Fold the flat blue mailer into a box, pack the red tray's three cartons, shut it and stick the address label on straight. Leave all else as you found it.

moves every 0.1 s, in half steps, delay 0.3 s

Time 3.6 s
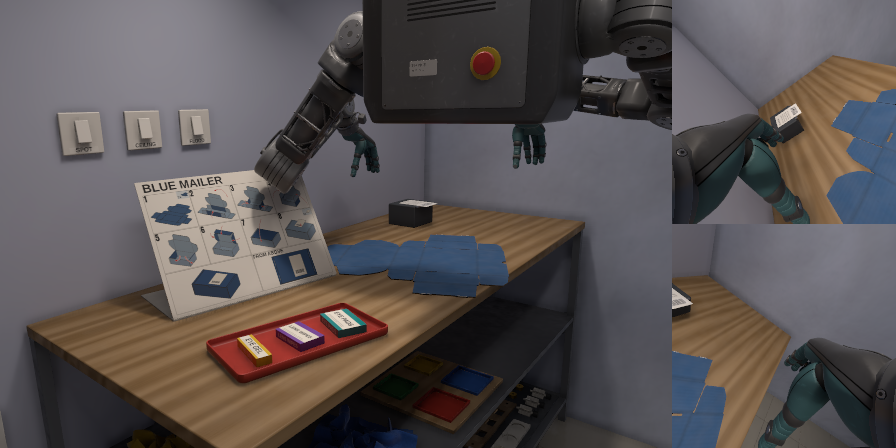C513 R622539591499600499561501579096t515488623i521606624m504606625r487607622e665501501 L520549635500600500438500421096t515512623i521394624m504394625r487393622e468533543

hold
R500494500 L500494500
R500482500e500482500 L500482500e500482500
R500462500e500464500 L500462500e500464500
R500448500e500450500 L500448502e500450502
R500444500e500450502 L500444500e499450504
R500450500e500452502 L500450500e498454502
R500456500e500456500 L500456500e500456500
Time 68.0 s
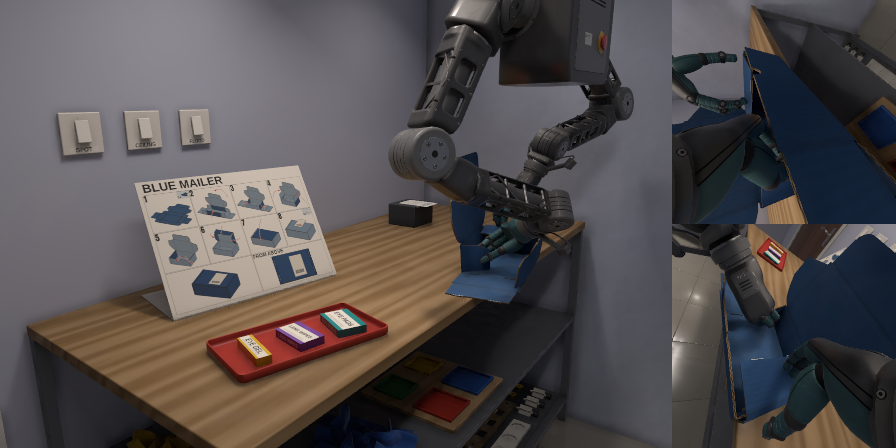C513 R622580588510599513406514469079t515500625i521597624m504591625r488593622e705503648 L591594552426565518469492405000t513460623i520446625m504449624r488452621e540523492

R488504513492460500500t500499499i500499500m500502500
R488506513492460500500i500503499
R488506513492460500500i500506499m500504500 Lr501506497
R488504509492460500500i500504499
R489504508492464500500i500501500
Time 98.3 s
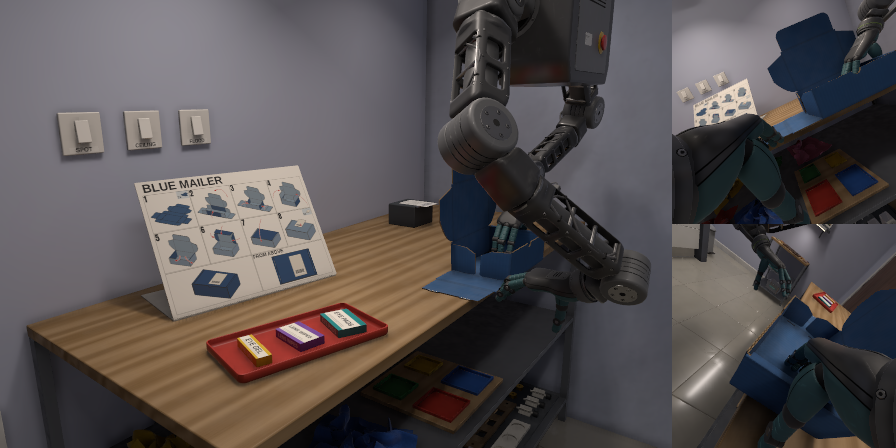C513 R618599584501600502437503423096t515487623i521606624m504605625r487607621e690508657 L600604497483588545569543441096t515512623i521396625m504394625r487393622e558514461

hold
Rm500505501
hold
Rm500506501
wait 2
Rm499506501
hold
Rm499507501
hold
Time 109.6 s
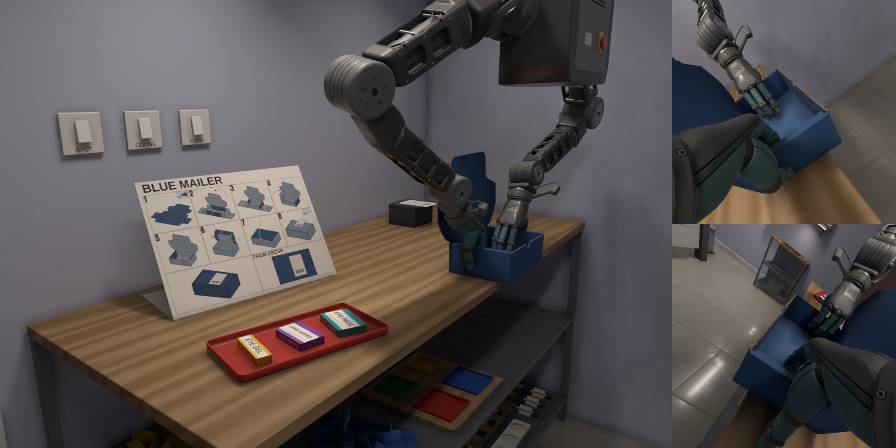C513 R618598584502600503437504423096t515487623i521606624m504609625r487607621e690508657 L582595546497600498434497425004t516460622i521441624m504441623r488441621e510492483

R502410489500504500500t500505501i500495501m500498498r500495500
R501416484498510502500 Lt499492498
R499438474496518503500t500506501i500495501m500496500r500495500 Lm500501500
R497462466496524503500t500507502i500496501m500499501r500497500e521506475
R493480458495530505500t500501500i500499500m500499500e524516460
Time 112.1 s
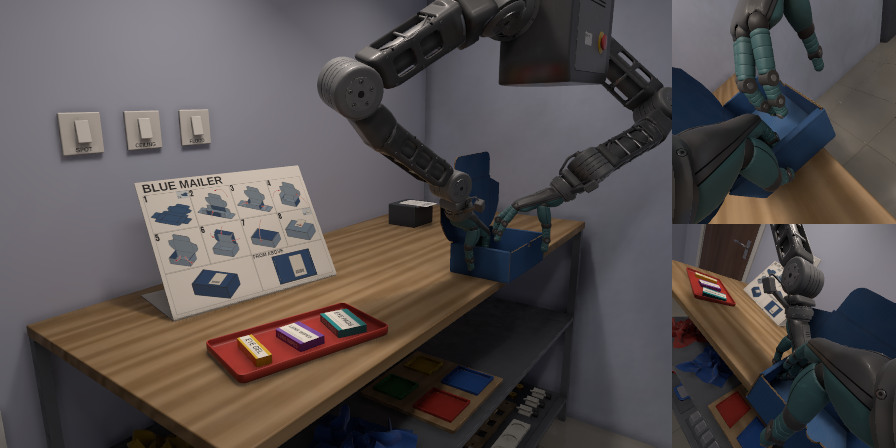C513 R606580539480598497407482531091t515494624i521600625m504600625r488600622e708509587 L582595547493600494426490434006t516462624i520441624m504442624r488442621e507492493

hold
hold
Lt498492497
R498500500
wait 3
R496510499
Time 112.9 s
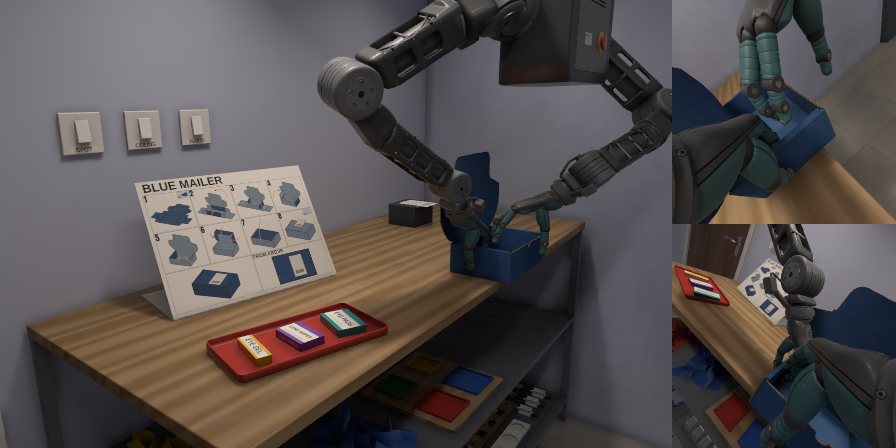C513 R605581538479598499408481535091t515494624i521600625m504600625r488600622e706510585 L582595547493600494426490434006t516462623i520441624m504442624r488442621e507492493

R491520498
R492524500
R498522502
R503520505 L497508496
R506524507
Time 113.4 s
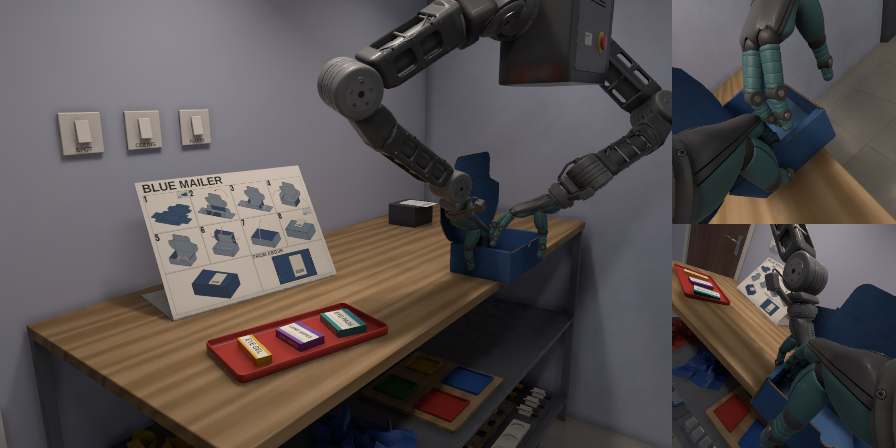C513 R604583538479598499408481535091t515494624i521600625m504600625r488600622e705511584 L582595547493600494426490434006t516462623i520441624m504442624r488442621e507492493

R506530509i500497501 L495510497
R504534511i499495501 L495510497
R504536511i499493502 L495510497
R503538514i497490503 L495510497
R501536514i497486504 L495510497
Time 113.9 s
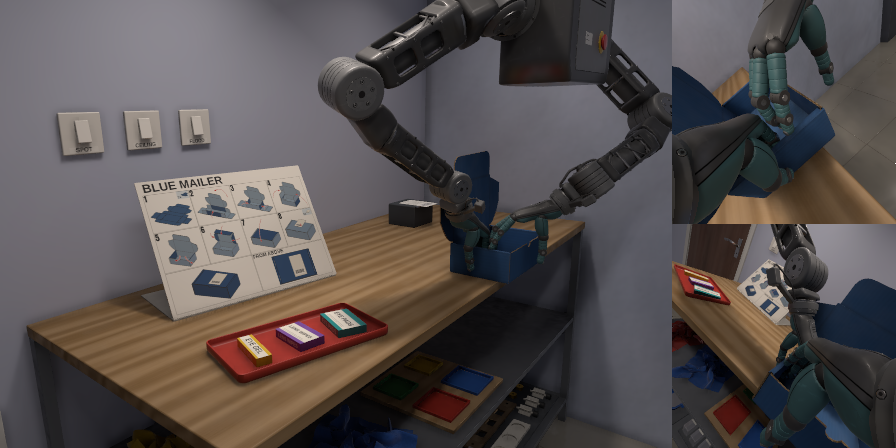C513 R604586538476597498409478534094t515494624i523605624m504600625r488600622e704512586 L582596546493600494426490434006t516462623i520441624m504442624r488442621e507492493

Ri496481505
Ri496476506
Ri496473507
Ri497470507
R505526503i498469506
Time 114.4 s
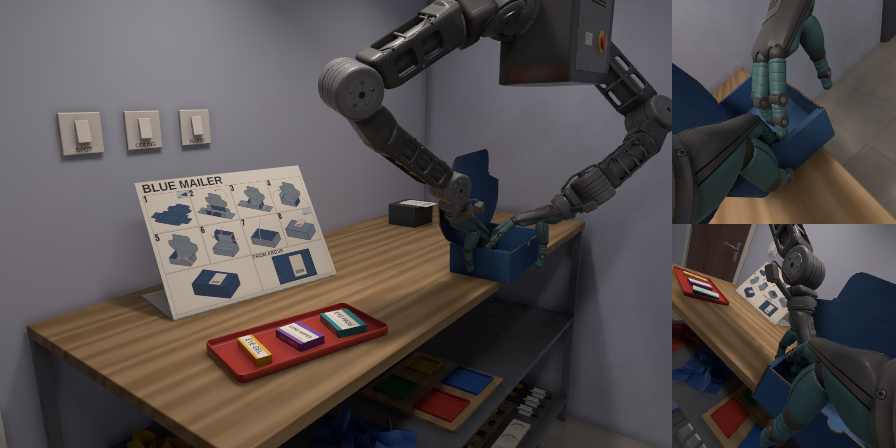C513 R605588539473596499409475534096t515494624i522614620m504600625r488600622e703513588 L582596546493600494426491434006t515462623i520441624m504442624r488442621e507492493

R507532505i499467506
R508538507i500465506
R510542508i500463505
R510546510i499460505
R512550510i499457505 Lt500493498
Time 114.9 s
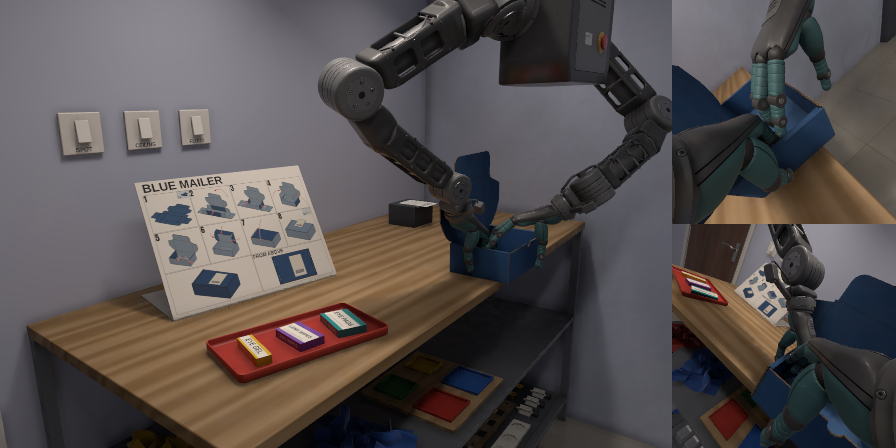C513 R604588539472596499410474535096t515494624i520612621m504600625r488600622e703514588 L582596546493600494426491434006t515462623i520441624m504442624r488442621e507492493

R510552510i498455505
hold
Ri497455506
Ri497455506
hold
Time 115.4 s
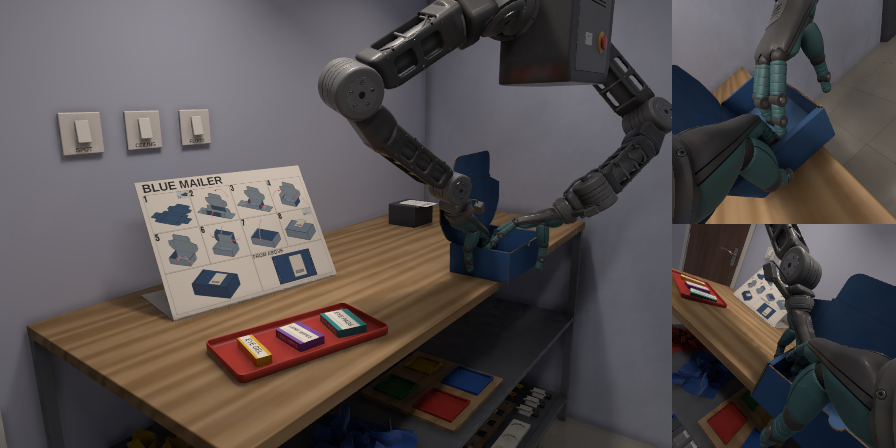C513 R605589540468595499411471534096t515494624i523614620m504600625r488600622e703514590 L582597546493600494426490434006t515462623i520441624m504442624r488442621e507492493

hold
R506538507
R505530505i496455506
R502522502
R502514500i497455505
R504510499i498456505
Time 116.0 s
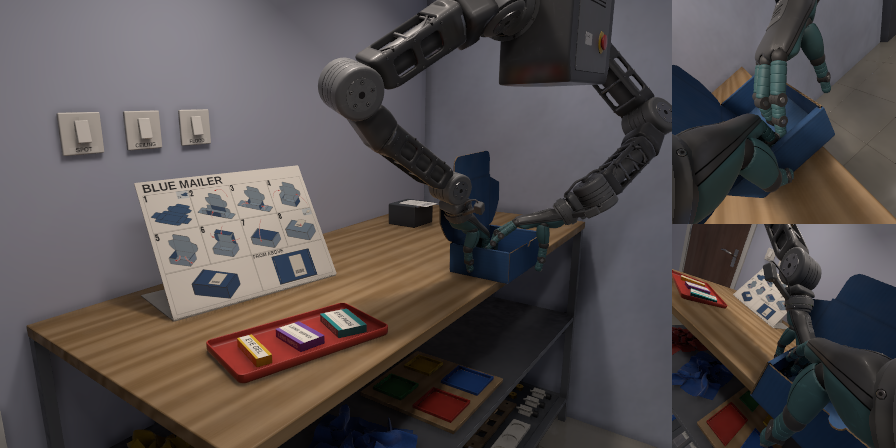C513 R605589540468595499411471534096t515494624i523614620m504600625r488600622e702515590 L582597546493600494426491434006t515462623i520441624m504442624r488442621e507492493

R507506496i499457504
R498490492i500499500
R494476491i501522500 L495506497
R495476495i502525499 L486506509498498502500t501493498
R497476495i501516498 L472506524498494502500
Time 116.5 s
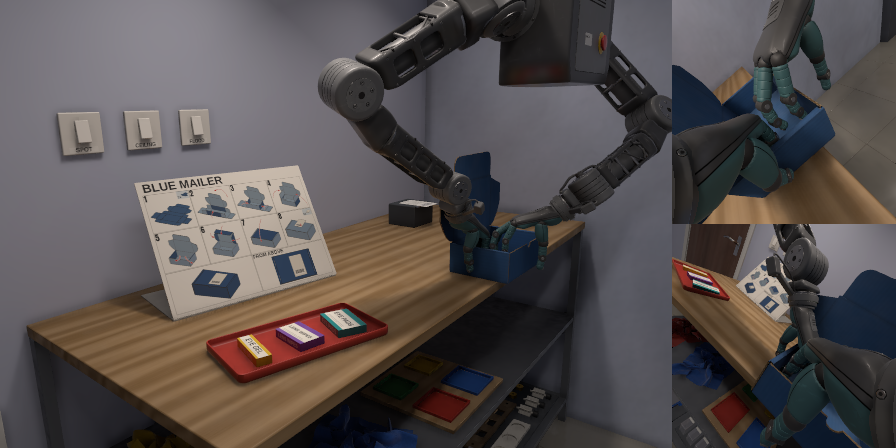C513 R605589539477597499409478534076t515494624i519569626m504600625r488600622e703513588 L582597546493600494426490434006t515462623i520441624m504441624r488442621e507492493

R495472497i501508499 L459506539500490502500t501492497i500509497m500501499
R498466498t500505500i500499499m500496500r500496500 L458504543500490500500
R512464518502498500500t500507500i500496500m500490500r500495500 L460504543500490500500
R528468545505496497500t499506500i500496500m500495500r500495500 L460504545500490500500t502490497i500506498
R542476575509494494500t499506500i500495500m500495500r500495500 L460504545500490500500
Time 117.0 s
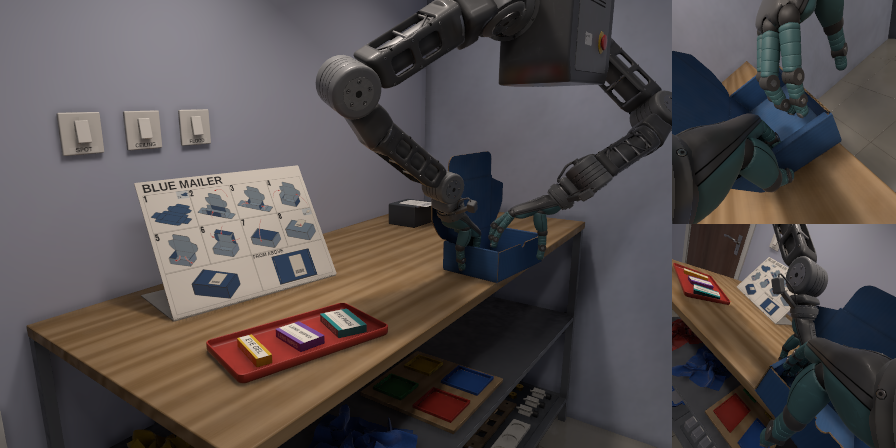C513 R604582538479598498408481535090t515494624i521599626m504600625r488600622e705511585 L577597551493599493429490431006t515463624i521443624m504441624r488441621e506491495

R549482590511492494500t500508500i500492500m500493500r500492500 L460504545500490502500
R547486598513496493500t500513500i500489500m500488500r500488500 L472502530
R540490604515502493500t500502500i500499500m500497500r500494500e527484580
R530494606516510490500t500506500i500498500m500499500r500494500e515492574 L495504503
R521496610518514490500t500504500i500496500m500496500r500496500e510492559
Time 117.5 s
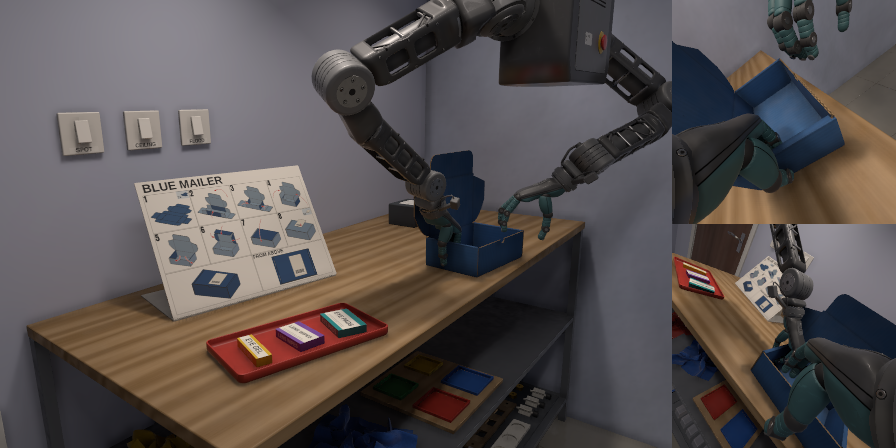C513 R612575553482598503406482529067t515506624i521588625m504588625r488589621e714505594 L568597561493599492435490425006t515463624i521444624m504441624r488441621e504489500

R518496609518516490500i500496500m500495500
R518498609518516490500i500495500m500496500
R517498611518516490500t500504500i500498500m500499500
R517498611518516490500t500501500i500498500m500499500
R517498611518516490500
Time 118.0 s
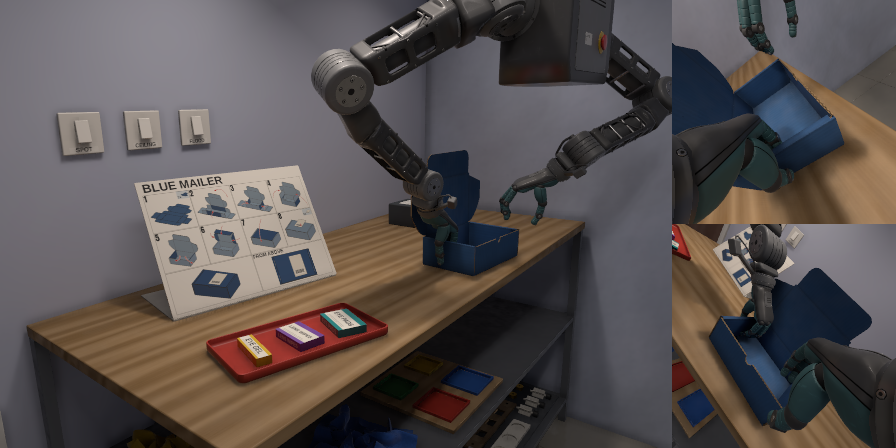C513 R620574580491598518408485536053t515514624i521582626m504580625r488580622e719501610 L567597562493599492435490425006t515463624i521443624m504441624r488441621e503489501

R517498611518516490500
R515496611518514488500t500499500
R513496610516514487500t500503500i500496500m500496500r500497500 Lt503490497i499506498m500501500
R502494610509514484500i500498500m500499500r500496500e491500545
R492494610500512482500t500502500i500498500m500498500r500498500
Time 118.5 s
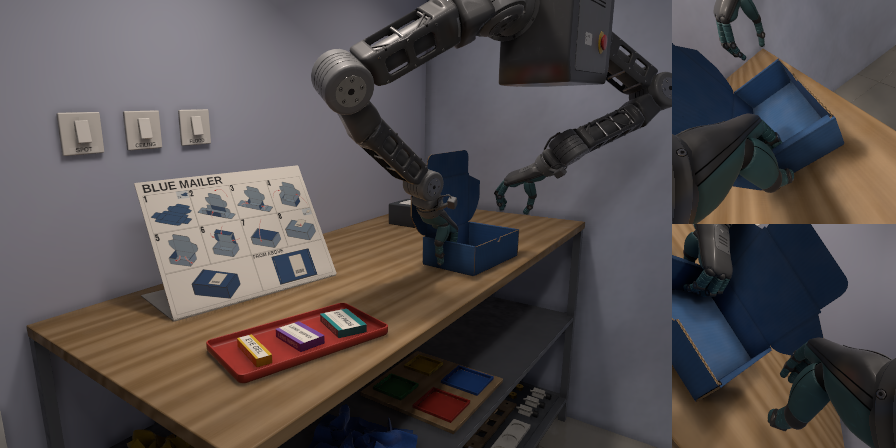C513 R625573609503594533412487546050t515515624i521580626m504579625r488580622e721497619 L567597562493599492435490425006t515463624i521443624m504441624r488441621e503489501

R481492614491510477500t500503500i500497500m500499500r500498500
R472492612485510475500t500501500i500498500m500498500
R466490609480510472500t500504500i500497500
R461488608475508470500t500499500i501500500
R462490604474508471500t500499500
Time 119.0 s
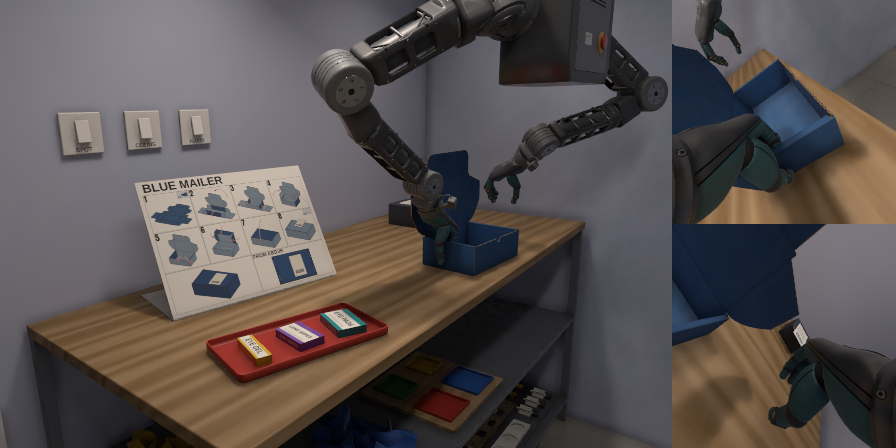C513 R625572636522592533416501554043t515518624i521576626m504576625r488577622e719497631 L567597562493599492435490425006t515463624i521443624m504441624r488441621e503489501

R465490597476508474500i500501500e434534557
R473494569482506481500
R485496538490502490500
R496500511495502495500
hold
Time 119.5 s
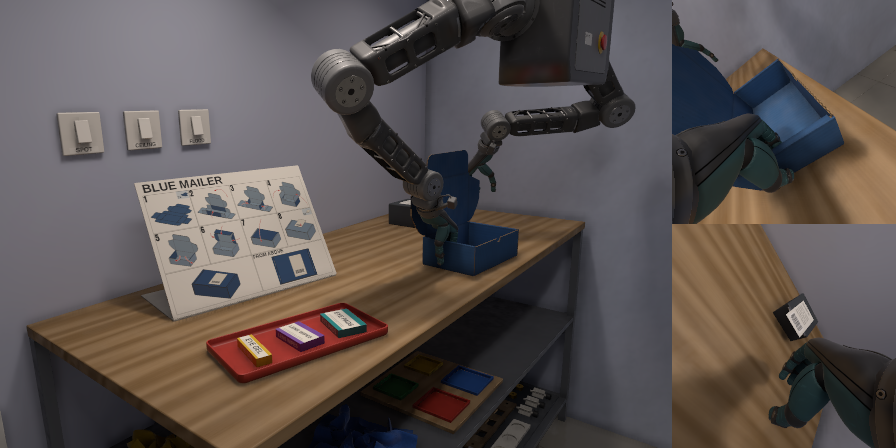C513 R616569661545588513424531557042t515518624i521575626m504575625r488576622e705505645 L567597562493599492435490425006t515463624i521443624m504441624r488441621e503489501

R500500500500500500500
hold
R500500500
Lt502494498i500504499m500501500
Lt500499500i500501500m500501500r500501500
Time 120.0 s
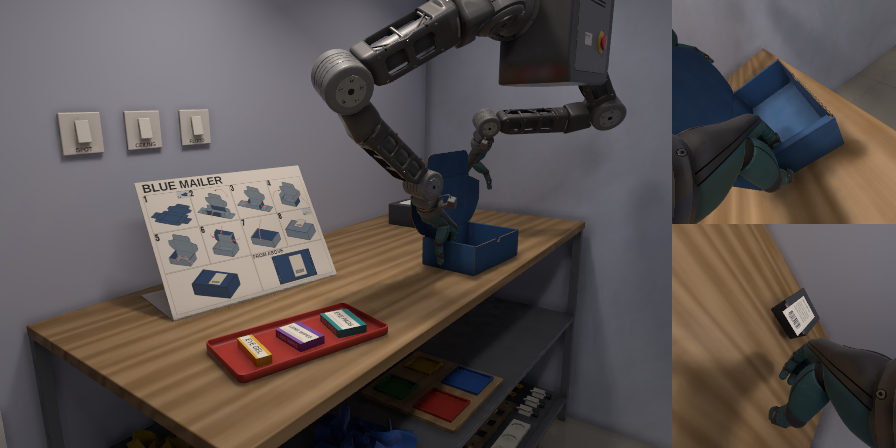C513 R615569664548587509425535556042t515518624i521575626m504575625r488576622e701507648 L567597562493599492435490425006t515463624i521443624m504441624r488441621e503489501

Lt500502500i500498500m500498500r500498500
Lt500504500i500496500m500496500r500496500
Lt500509500i500491500m500491500r500495500
Lt500519501i500480501m500484501r500487501
Li500484501m500486501
Lt500511500m500491501r500488500
Li500497500m500496500r500493500
hold
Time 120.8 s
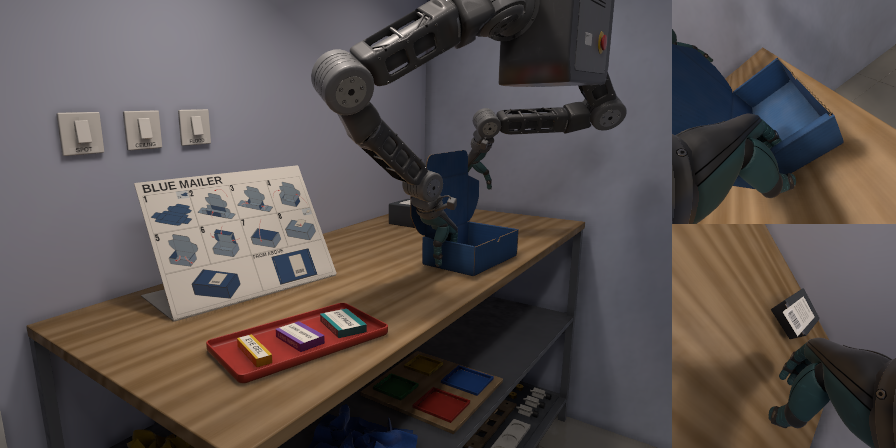C513 R615569664548587509425535556042t515518624i521575626m504575625r488576622e701507648 L567597562493599492435489425027t515474624i521432625m504431624r488434621e503489501

Lr500498500
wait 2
L500498500
L500484500
L500452500
L502420498
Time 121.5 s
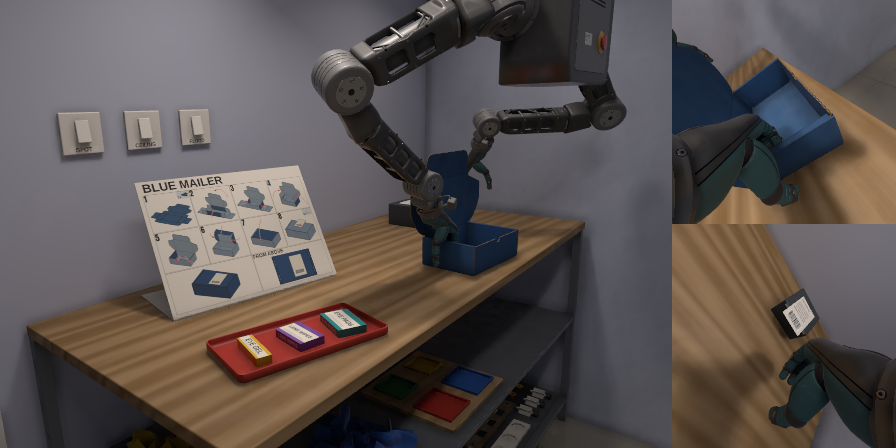C513 R615569664548587509425535556042t515518624i521575626m504575625r488576622e701507648 L567597562493599492435489425048t515484624i521422625m504422625r487421622e503489501

L501402494502500498500e489450455
L506404478505502495500e501454426
L511420447510508490500e520454390
L513442436514510487500e532458387
L509472455
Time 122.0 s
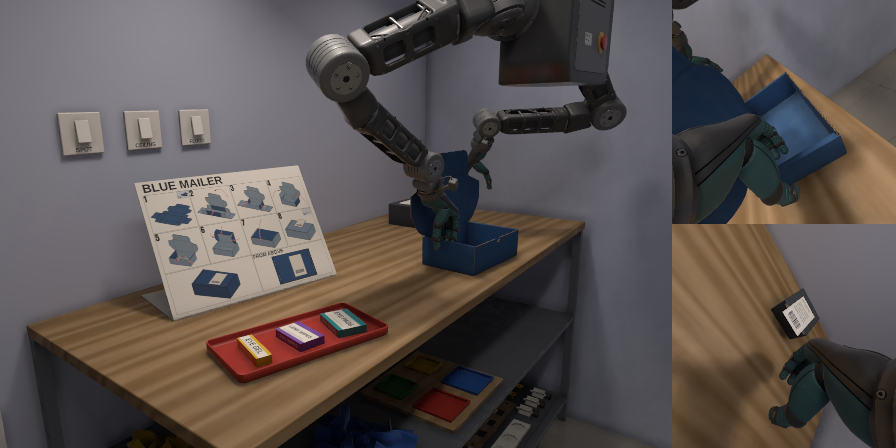C513 R615569664548587509425535556042t515518624i521575626m504575625r488576622e701507648 L567584562493599493435490425048t515484624i521422625m504422625r487421622e501481496

L503492485
hold
hold
hold
hold
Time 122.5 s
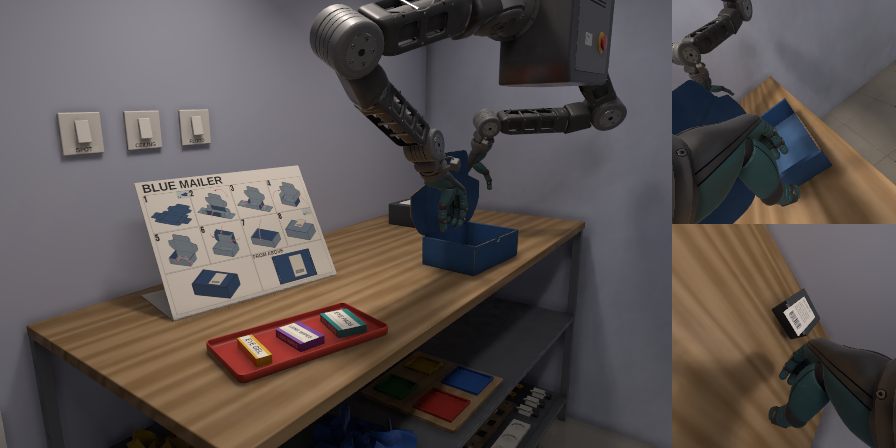C513 R615569664548587509425535556042t515518624i521575626m504575625r488576622e701507648 L570571553500600500431500427048t515484624i521422625m504422625r487421622e505474477

L500500502
L500502502
L500502502
hold
hold
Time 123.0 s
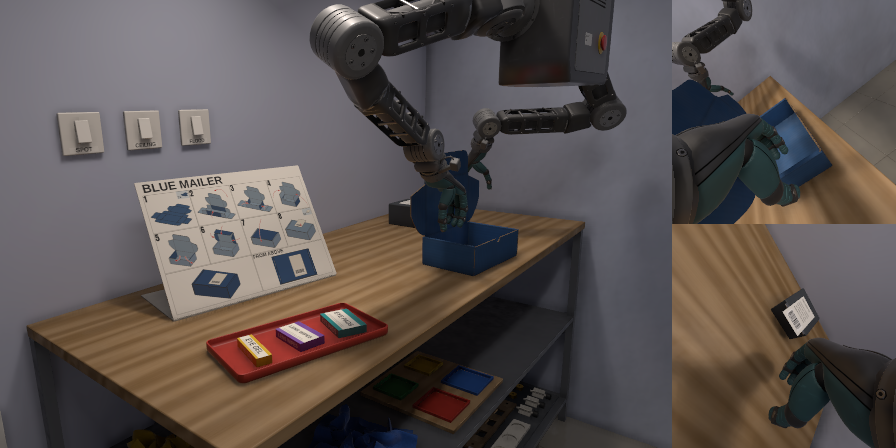C513 R615569664548587509425535556042t515518624i521575626m504575625r488576622e701507648 L570571553500600500431500427048t515484624i521422625m504422625r487421622e505474477

hold
R500498500 L500496500
R500488500e500486500 L500486500e500486500
R500472500e500470500 L500470500e500470500
R500454500e500456500 L500454500e500456500
R500444500e500452502 L500446500e501450496
R500446500e500452502 L500446500e500450498
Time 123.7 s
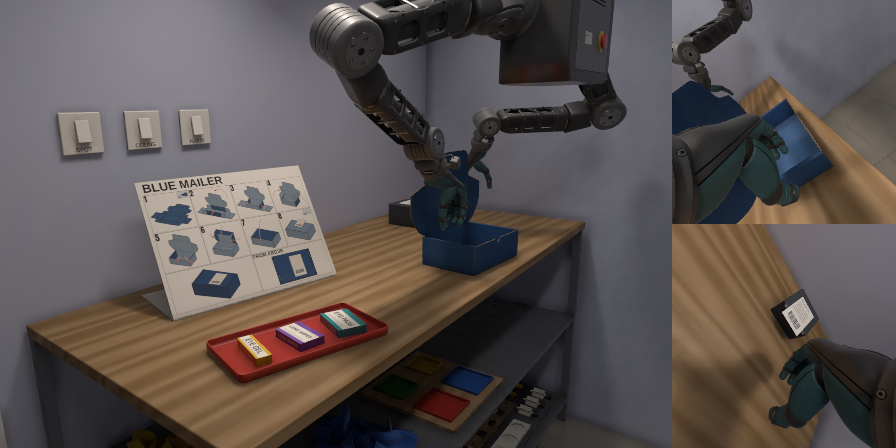C513 R615567664548587509425535556042t515518624i521575626m504575625r488576622e701506648 L570569553500600500431500427048t515484624i521422625m504422625r487421622e505473477

R500454500e500454502 L500452500e500454500
R500458500e500456500 L500456500e500456500
R500456500e500456500 L500458500e500456500
R500462500e500456498 L500462500e498460502
R500476500e499464496 L500476500e499468506
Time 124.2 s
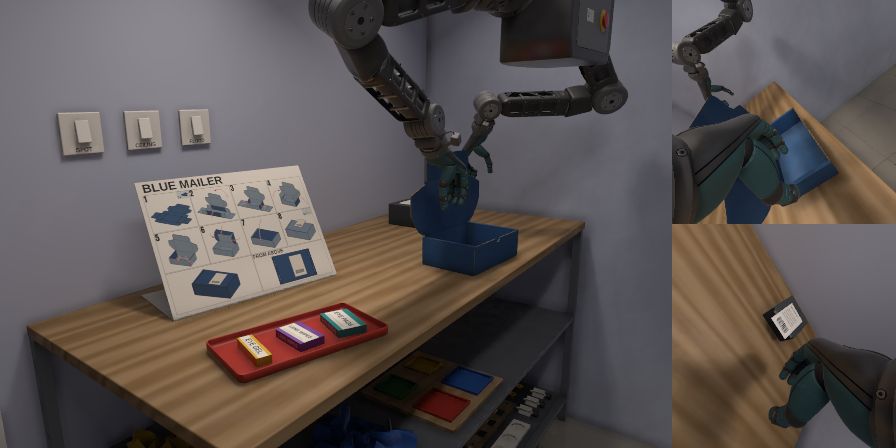C513 R615554664548587509425535556042t515518624i521575626m504575625r488576622e701495648 L570557553500600500431500427048t515484624i521422625m504422625r487421622e505461477

Le500486502
R500498500
hold
hold
hold
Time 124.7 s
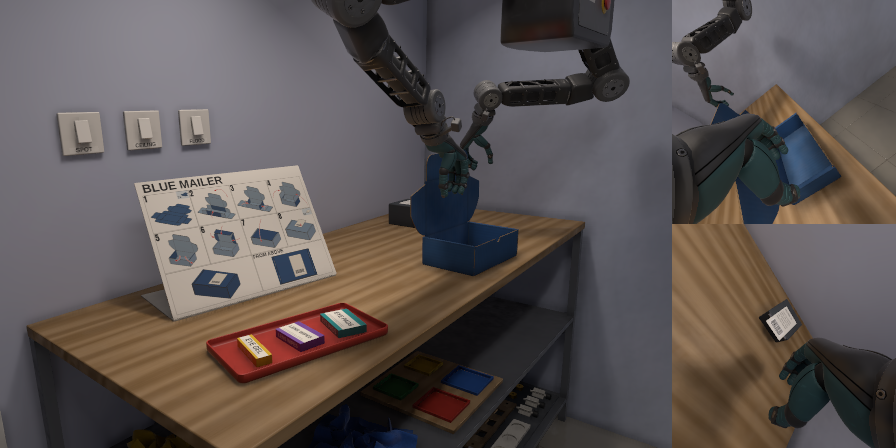C513 R615548664548587509425535556042t515518624i521575626m504575625r488576622e701486648 L570551553500600500431500427048t515484624i521422625m504422625r487421622e505453477

B500501500
B500509500
B500523500
B500538500
B500546499
B500543499
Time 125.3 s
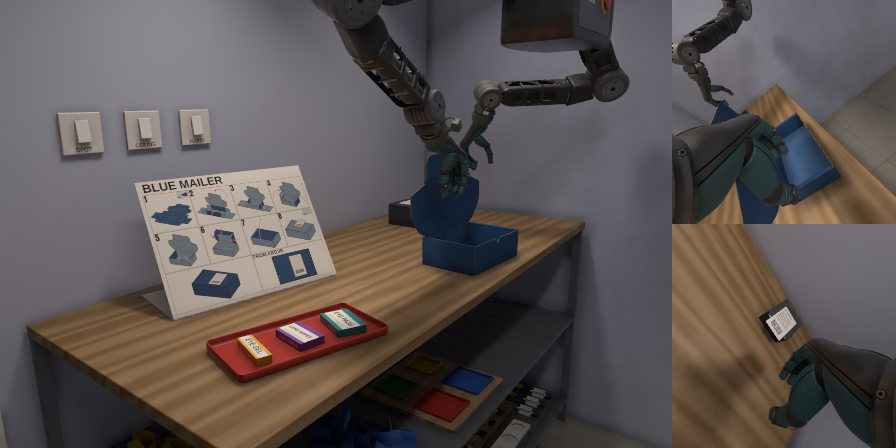C513 R615548664548587510425535556042t515518624i521575626m504575625r488576622e700486647 L569551553500600500431500427048t515484624i521422625m504422625r487421622e505453476

B500530500
hold
hold
hold
hold
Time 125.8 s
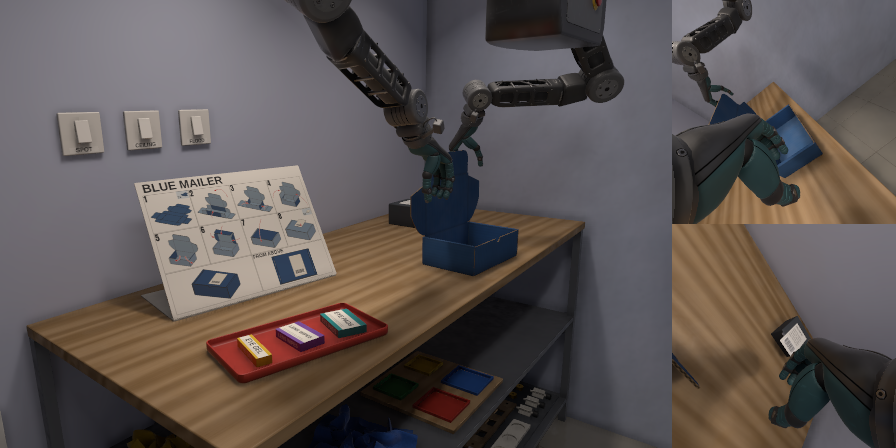C513 R603548648548587509425535556042t515518624i521575626m504575625r488576622e689486632 L557550537500600500431500428048t515484624i521422625m504422625r487421622e493453462

hold
hold
hold
hold
hold
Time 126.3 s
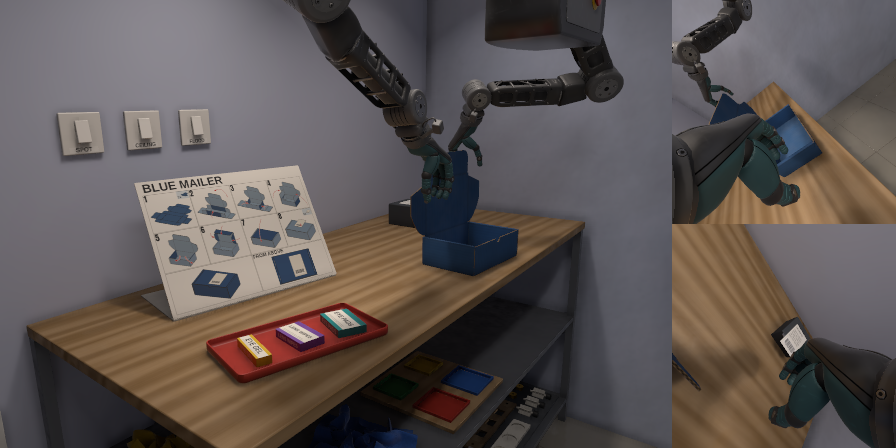C513 R603548649548587509425535556042t515518624i521575626m504575625r488576622e688486632 L557550537500600500431500427048t515484624i521422625m504422625r487421622e493453462

Le506506491
Le514512481
Le521518475
Le521516473
Le521516475
Le521516475
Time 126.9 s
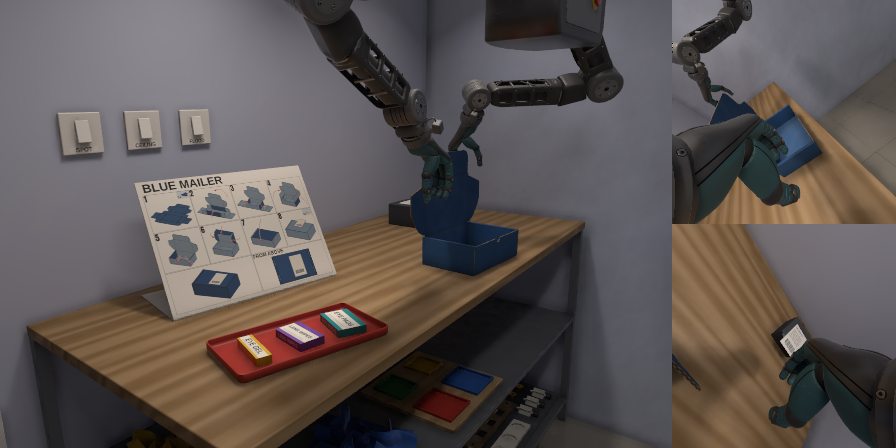C513 R603548649548587509425535556042t515518624i521575626m504575625r488576622e688486632 L557551537500600500431500427048t515484624i521422625m504422625r487421622e494454460

Le522516477
Le522516477
L500500498e522514479
Le523514481
Le523514481
